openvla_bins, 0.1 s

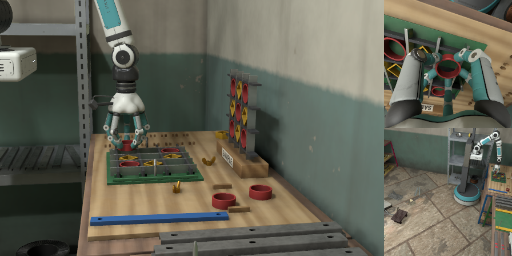R -193 41 1417, -1 98 21, 48 -18 86, 49, tips 0 -32 146, 31 -10 146, 20 26 146, -18 26 146, -30 -9 146. Base. Camera 414, 1 -98 -21

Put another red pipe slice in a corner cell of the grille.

128 128 128 128 128 128 55 128 128 128 129 130 128 128 128 128 128 128 128 128 128 128 128 128 128
